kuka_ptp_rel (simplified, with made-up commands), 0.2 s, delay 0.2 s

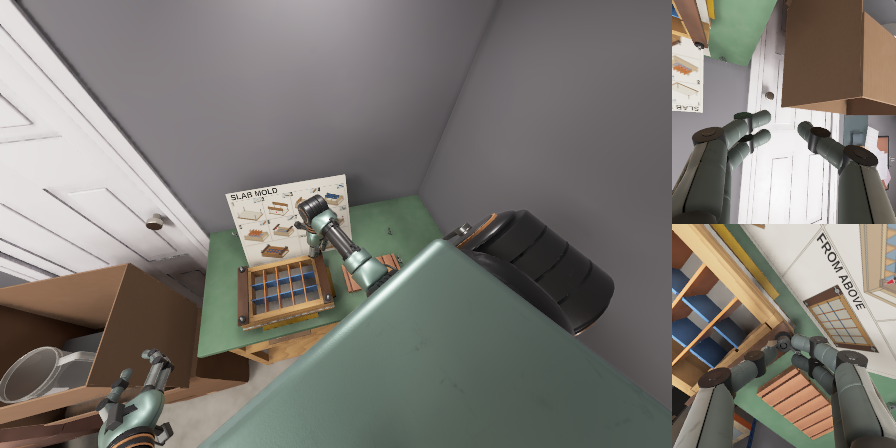R joints 11 4 88 4 -99 62, 475 -263 958, 0 0 -100, 46 -89 0, 15, tips 0 -16 145, 12 16 146, -12 15 146. L joints -45 2 142 -2 -32 -85, 395 241 1142, 91 0 -42, -1 100 -2, 28, tips 0 23 145, 12 -22 146, -12 -22 146. Torso joints 934. Base. Camera 109 -47 1687, 46 -38 -80, -63 -77 0

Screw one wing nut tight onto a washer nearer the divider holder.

R: PTP_REL {A1 -1.42, A2 7.20, A3 0.98, A4 7.37, A5 0.56, A6 6.42}
R: GRIP(29.9)
L: PTP_REL {A1 0.03, A2 -0.50, A3 0.03, A4 0.29, A5 -0.05, A6 -0.76}
L: GRIP(27.6)
